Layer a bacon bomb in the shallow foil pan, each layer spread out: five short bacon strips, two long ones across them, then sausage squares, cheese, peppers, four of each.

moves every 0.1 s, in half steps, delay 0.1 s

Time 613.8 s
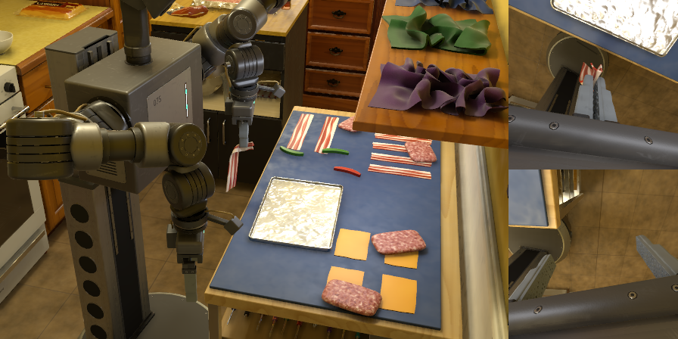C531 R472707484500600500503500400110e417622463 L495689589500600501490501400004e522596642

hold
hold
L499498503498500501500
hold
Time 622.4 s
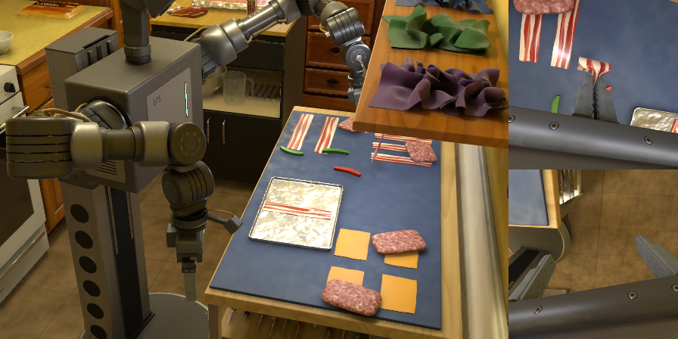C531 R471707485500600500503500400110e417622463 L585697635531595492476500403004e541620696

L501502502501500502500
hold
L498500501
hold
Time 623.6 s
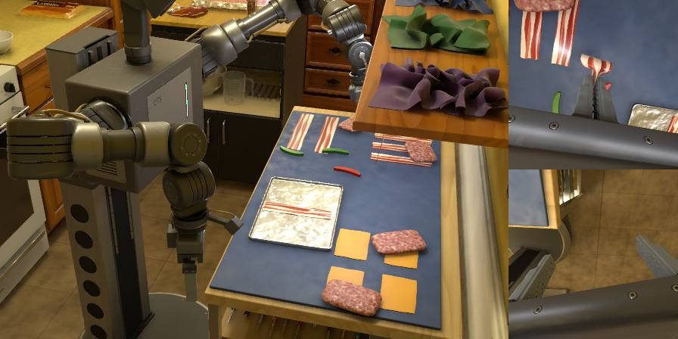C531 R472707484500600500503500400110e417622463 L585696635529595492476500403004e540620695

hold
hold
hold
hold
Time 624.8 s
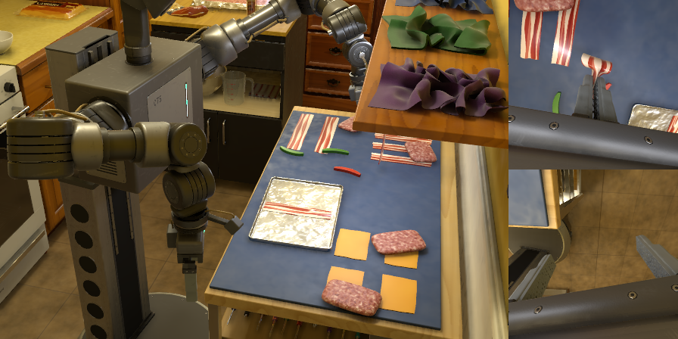C531 R472707484500600500503500400110e417622463 L585696635529595492476500403004e540620695

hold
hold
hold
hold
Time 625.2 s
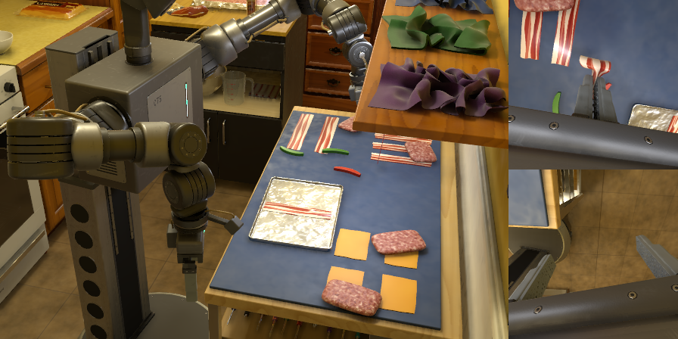C531 R472707484500600500503500400110e417622463 L585696635529595492476500403004e540620695

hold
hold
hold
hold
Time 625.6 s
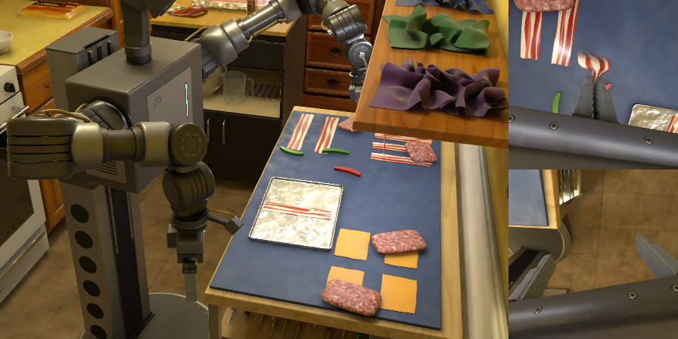C531 R472707484500600500503500400110e417622463 L585696635529595492476500403004e540620695

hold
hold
L499498498499500498500
L499496494499500494500
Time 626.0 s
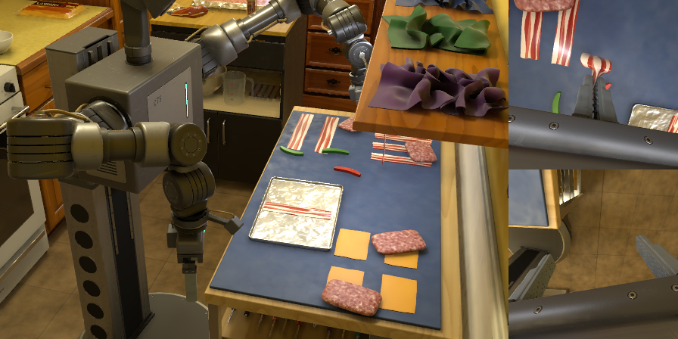C531 R472707484500600500503500400110e417622463 L585696635529595492476500403004e540620695

L499492483498500490500
L495488471497500488500
L494484454496500486500
L493480439497500484500
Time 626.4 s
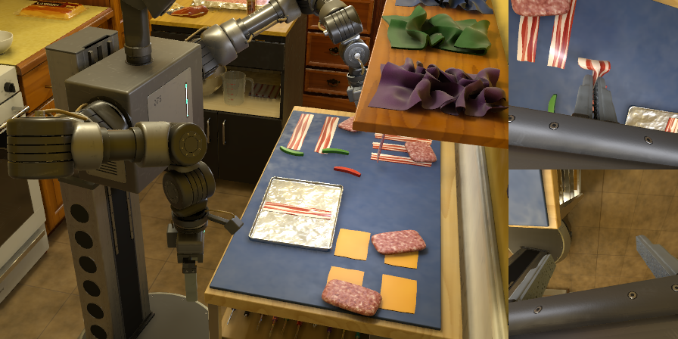C531 R472707485500600500503500400110e417622463 L584695632535593491476500403004e540619694

L490480423495500485500
L487480411497498488500
L484482406e500478411
L480486406499500503500e489468406
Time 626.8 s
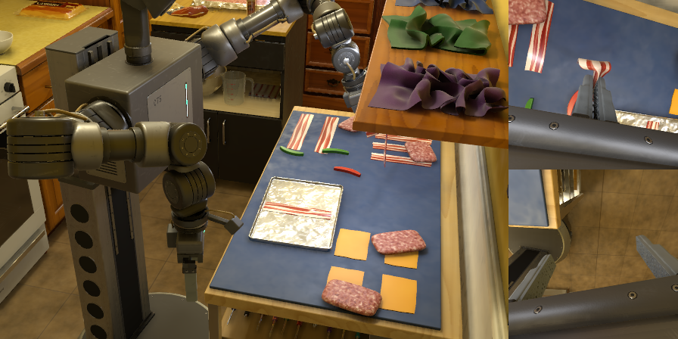C531 R472707485500600500503500400110e417622463 L582691616544589489476500403004e541616682

L471492419500500509500e482466414
L461496436502498514500e484478428
L453504456505498520500
L448514474507500523500
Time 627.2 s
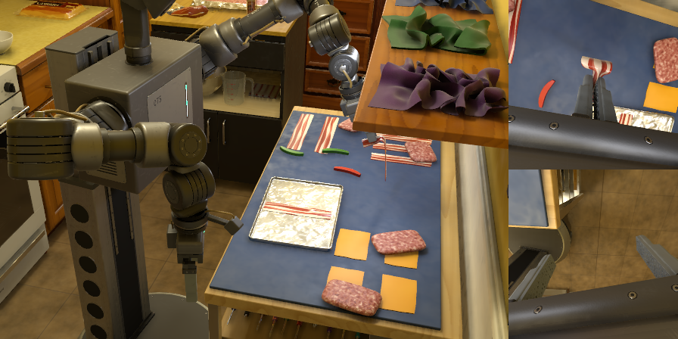C531 R472707484500600500503500400110e417622463 L577689599539591490477499403004e539610664

L443524491506500526500
L436530506506500528500
L434538515506500528500
L434546515507500525500
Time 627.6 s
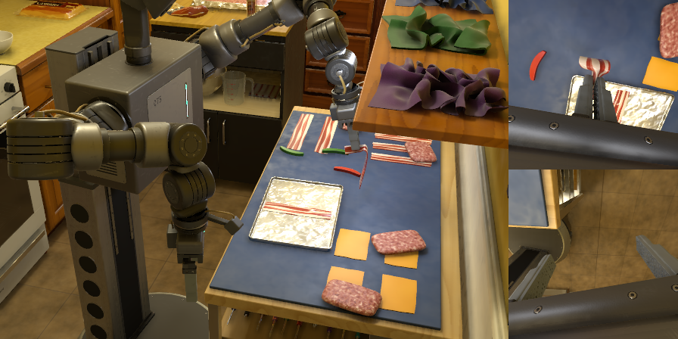C531 R472707484500600500503500400110e417622463 L565693596522597495478500402004e539612659

L432554516506500522500
L431556517504500518500e515526504
L429558518501500513500
L429560518502500508500
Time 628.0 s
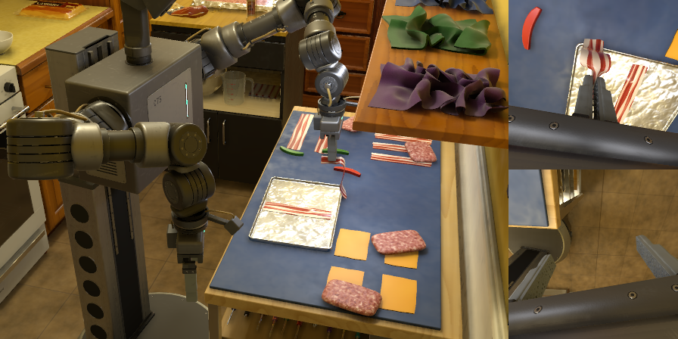C531 R472707484500600500503500400110e416622463 L551704599507600498478500402004e543617659

L431562517503500505500
L432560516503500505500
L436556515
L436552515500500504500
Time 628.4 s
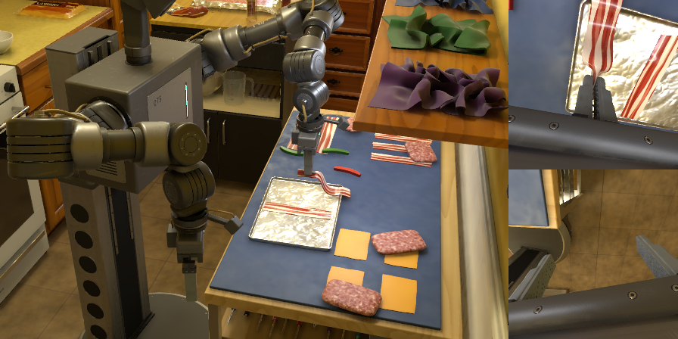C531 R472707484500600500503500400110e416622463 L536717603502600500478501402004e546624658

L447542514
L455534512e502516481
L467524509
L476516505500500500523
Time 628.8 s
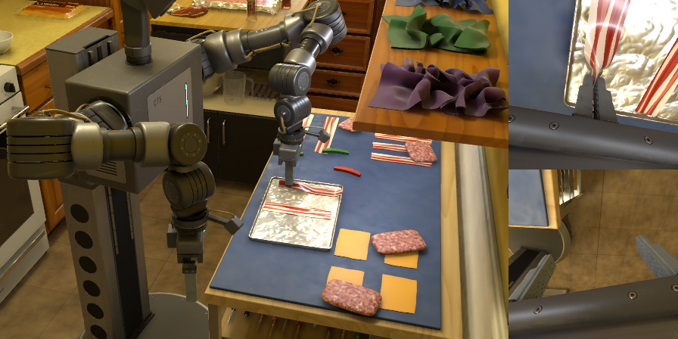C531 R472707485500600500503500400110e416622463 L525726605501600500478500402004e548630655

L488510503
L496504502
hold
hold
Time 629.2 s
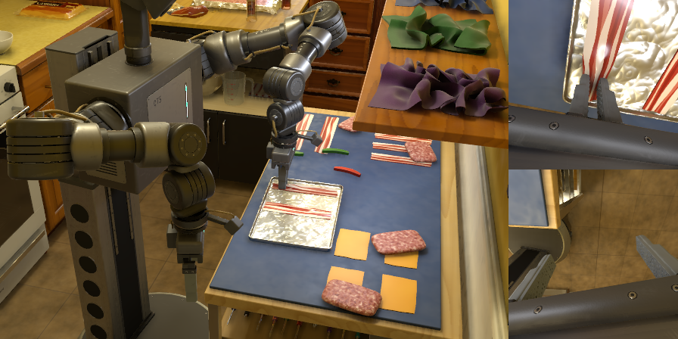C531 R472707484500600500503500400110e416622463 L521728606501600500478500402019e548631653

hold
hold
hold
L502472504
L508446507500500500503
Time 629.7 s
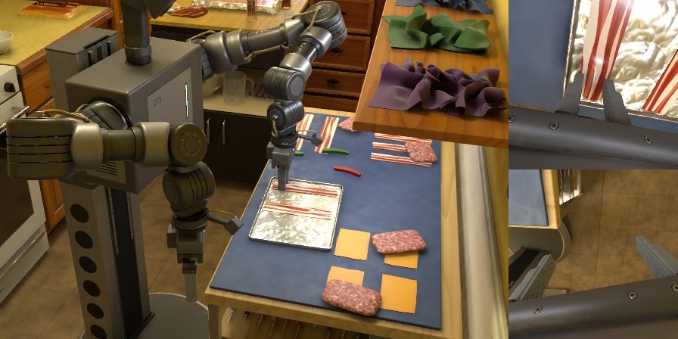C531 R472707484500600500503500400110e416622463 L521728606500600500478500402027e548631653

L528446527
L550464550499500498500
L570482569499500494500
L580496577498502492500e499500598
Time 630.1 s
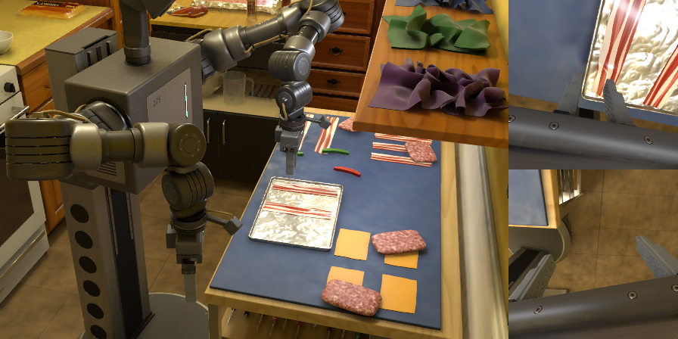C531 R472707484500600500503500400110e416622463 L529718613502600499478500402030e547625664

L583502578498502492500
L586502579498500492500
L585500582498500492500
L585502582498500492500
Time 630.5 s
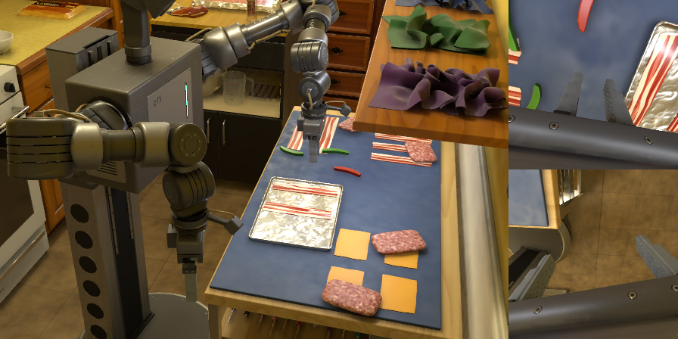C531 R472707484500600500503500400110e416622463 L546718630507600498477500403030e546627685

L587502581498500492500e481516582
L586502579498500492500
L586500579498500490500
L584502580499500489500
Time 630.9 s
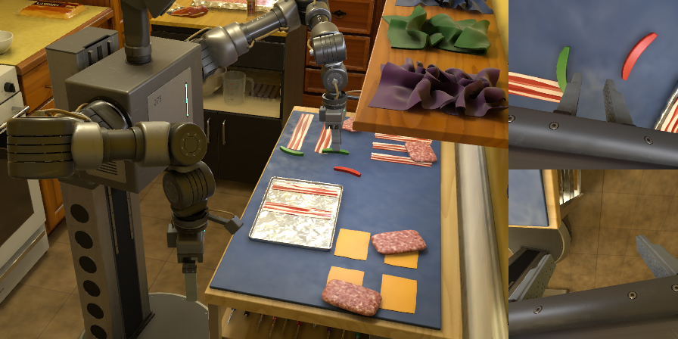C531 R472707484500600500503500400110e417622463 L564719647512599497477500403030e542631703

L583502578500500491500
L585500577498502492500e480514542
L586500579498502492500
L586500579498500490500
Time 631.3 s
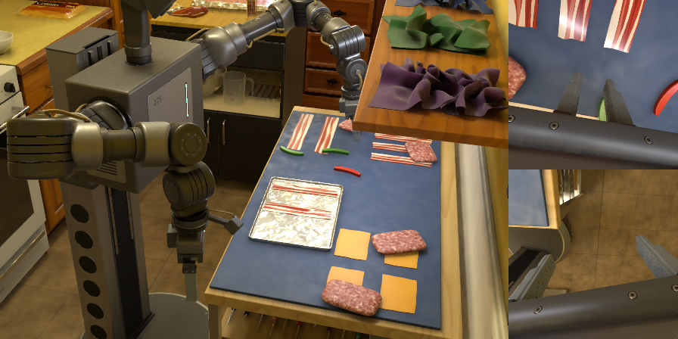C531 R472707485500600500503500400110e416622463 L582719664518598495476500403030e538635715

L584502580498500490500
L582502576500500491500
L568500561501500493500
L552500544
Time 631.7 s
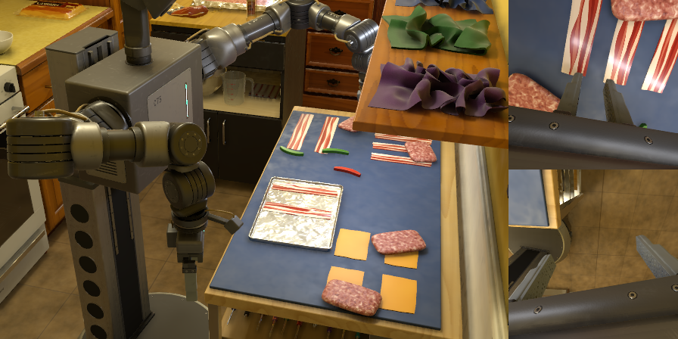C531 R472707485500600500503500400110e416622463 L599720680523597495476500403030e536639721

L528498522
hold
hold
L499500498
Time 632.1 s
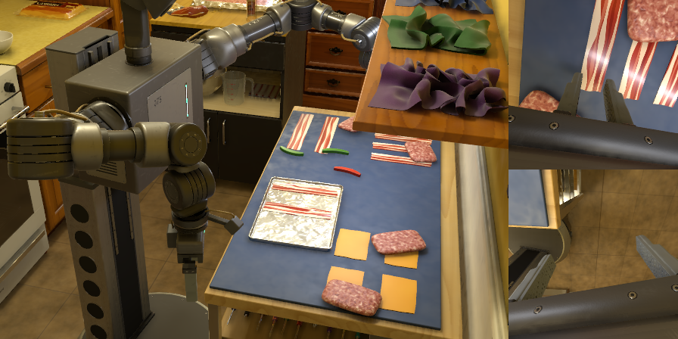C531 R472707484500600500503500400110e416622463 L604719685524597495476500403030e536640720

hold
hold
L500518500
L500536500
L502546499498500501500
